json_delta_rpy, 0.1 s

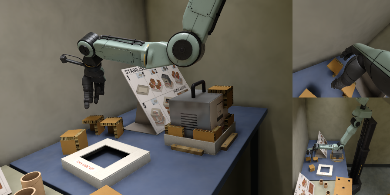R 697 18 151, 12 14 -98, 53 -85 -6, 95, tips 20 -1 149, 30 113 150, 8 113 150, -13 48 79. Base. Camera -9 681 354, 53 -82 -22, -85 -52 -10

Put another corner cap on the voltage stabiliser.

{"arm": {"position": {"x": 4.3, "y": -6.2, "z": -7.7}, "rotation": {"roll": 0.4, "pitch": 0.0, "yaw": -3.5}}}
